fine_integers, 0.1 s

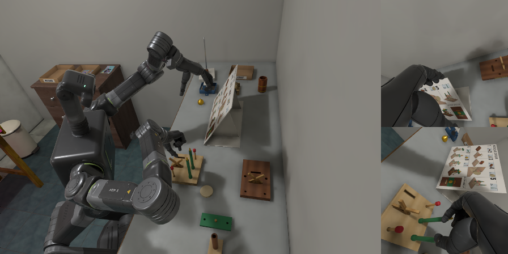R 379 -45 180, 22 -19 -96, 54 84 -4, 13, tips 15 27 124, 15 66 126, 6 43 74, -10 40 66, -21 39 59. L 504 25 421, 0 0 -100, -100 0 0, 96, tips 15 12 123, 21 -106 124, 4 -106 125, -13 -107 122, -28 -104 102. Base. Camera 373 -761 925, 8 75 -66, 97 -21 -12
37947,-4485,17966,8039,27529,-1796,1252,1469,2734,12426,1499,6624,12558,637,4348,7394,-966,4047,6596,-2145,3906,5930,50383,2534,42127,22204,-22208,-92,9600,1502,1197,12309,2111,-10565,12424,399,-10618,12530,-1255,-10691,12154,-2815,-10436,10223,0,0,0

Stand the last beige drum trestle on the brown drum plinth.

36242,-1093,14055,7148,27894,-1241,1201,1457,2776,12440,1473,6649,12560,628,4338,7384,-967,4050,6604,-2128,3905,5937,50381,2507,42194,22207,-22218,-76,9600,1501,1197,12309,2111,-10565,12424,399,-10618,12530,-1256,-10691,12154,-2816,-10436,10223,-2,-2,-6
